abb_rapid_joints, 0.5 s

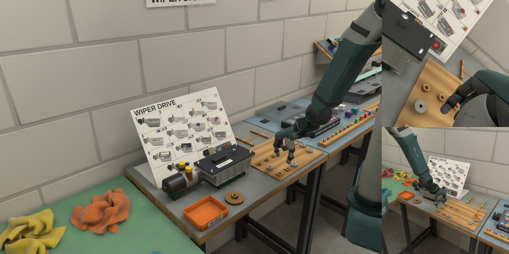R joints -59 37 122 -15 0, 313 444 929, 0 0 -100, 52 85 0, 26, tips 15 18 125, 16 73 126, 6 44 75. Torso joints 721. Base. Camera -611 208 1472, 75 52 -41, 56 -83 -4
MoveAbsJ [-58.7,36.8,121.7,-15.3,0.0], vmax, fine, tool0;
g_MoveTo 25.5;
Set_thumb [15.1,17.9,124.8];
Set_index [15.6,73.2,125.7];
Set_middle [6.5,43.6,74.5];
Set_torso [720.9];
Set_base [0.0,0.0,0.0];

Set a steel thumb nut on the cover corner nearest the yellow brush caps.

MoveAbsJ [-54.6,39.6,120.1,-16.9,0.1], vmax, fine, tool0;
g_MoveTo 8.7;
Set_thumb [15.6,27.2,123.4];
Set_index [15.8,65.5,124.3];
Set_middle [6.4,43.6,72.1];
Set_base [-0.1,0.0,0.0];
